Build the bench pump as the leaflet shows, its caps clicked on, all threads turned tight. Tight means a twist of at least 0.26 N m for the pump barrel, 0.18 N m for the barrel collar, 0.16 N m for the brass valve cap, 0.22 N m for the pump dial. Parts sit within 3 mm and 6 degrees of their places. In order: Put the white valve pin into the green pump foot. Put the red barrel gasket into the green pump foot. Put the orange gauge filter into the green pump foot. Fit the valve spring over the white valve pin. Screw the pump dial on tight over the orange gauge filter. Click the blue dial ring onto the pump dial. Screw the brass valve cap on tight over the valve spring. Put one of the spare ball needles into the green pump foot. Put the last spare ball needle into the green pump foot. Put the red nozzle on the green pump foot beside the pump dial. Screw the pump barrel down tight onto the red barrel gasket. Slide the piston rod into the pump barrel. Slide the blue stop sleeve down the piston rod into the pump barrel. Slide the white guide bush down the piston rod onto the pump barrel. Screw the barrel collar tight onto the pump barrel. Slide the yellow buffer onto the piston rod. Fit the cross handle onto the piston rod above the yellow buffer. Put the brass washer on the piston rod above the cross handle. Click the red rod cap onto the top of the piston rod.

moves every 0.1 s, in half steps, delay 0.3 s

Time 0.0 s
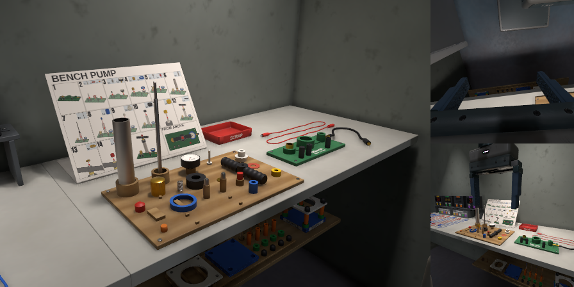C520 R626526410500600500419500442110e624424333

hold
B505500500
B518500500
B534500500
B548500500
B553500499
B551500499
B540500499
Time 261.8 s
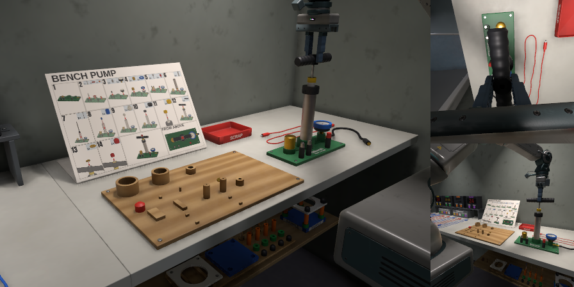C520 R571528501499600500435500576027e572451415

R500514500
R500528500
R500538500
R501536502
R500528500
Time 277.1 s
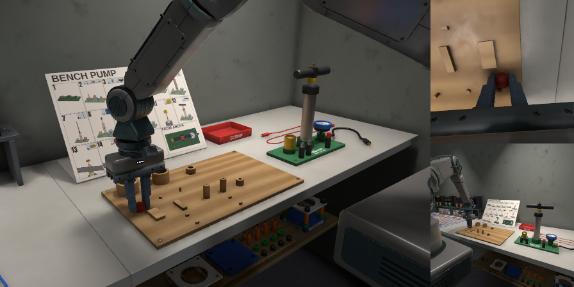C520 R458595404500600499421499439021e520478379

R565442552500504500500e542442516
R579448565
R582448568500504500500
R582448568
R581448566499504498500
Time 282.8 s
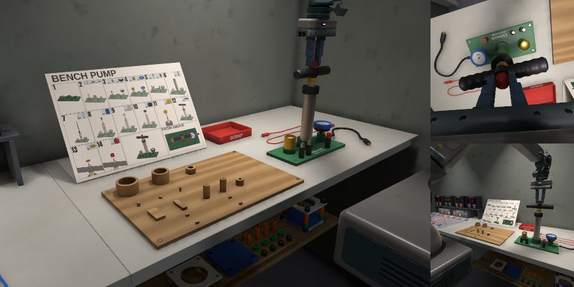C520 R572531501499600501413500451021e582449416

hold
hold
R500506500
R502512499
hold
hold
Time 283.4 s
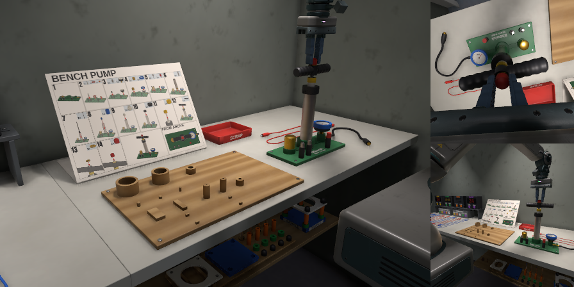C520 R571529501499600500413499451021e582448416

hold
R500500500500500500512
hold
hold
hold
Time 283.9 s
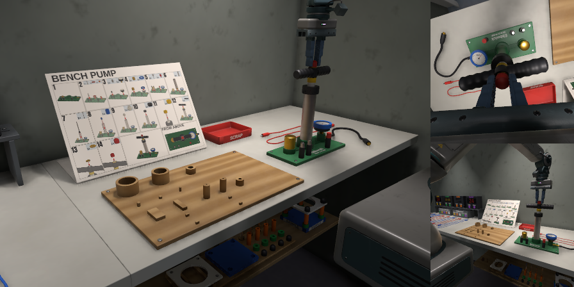C520 R572531501499600500413499451021e582448416

R499496498
R501474497
R505452493
R526450468
R549462438
R564472419
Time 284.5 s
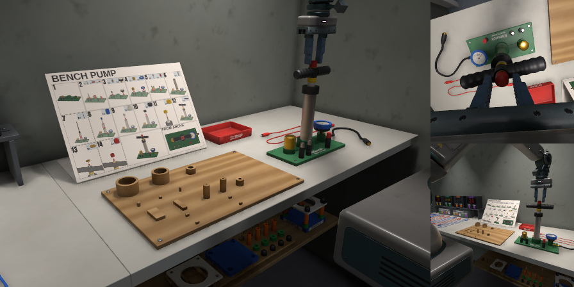C520 R572527501499600500413499451033e582448416

R565478417497500499537
R555486431497500499500
R540490450
R522494473
hold
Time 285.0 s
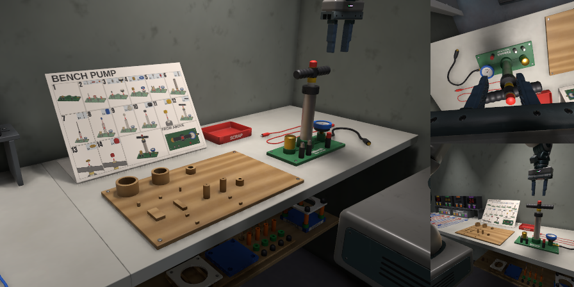C520 R585519485499600500413499451059e589437401

hold
hold
hold
hold
hold
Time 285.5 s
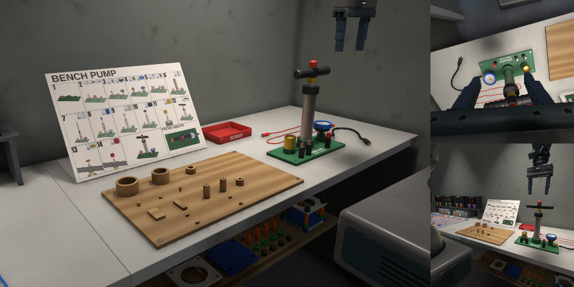C520 R589518480499600500413499451070e592433395

hold
hold
hold
hold
hold
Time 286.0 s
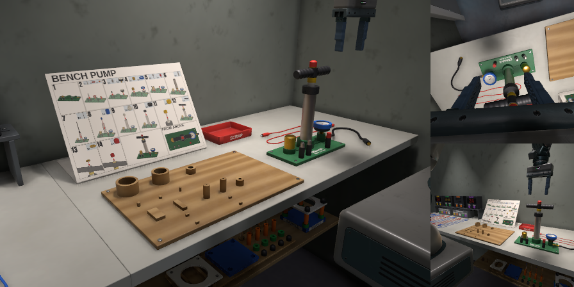C520 R589518480499600500413499451070e592434395

hold
hold
hold
hold
hold
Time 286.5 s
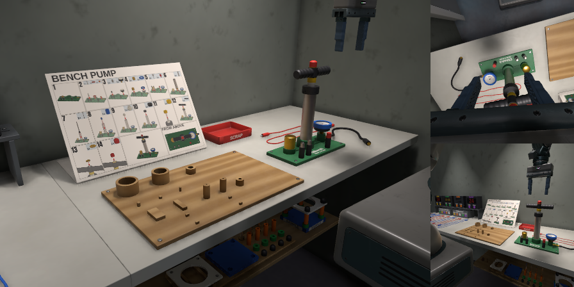C520 R589518480499600500413499451070e592434395

done
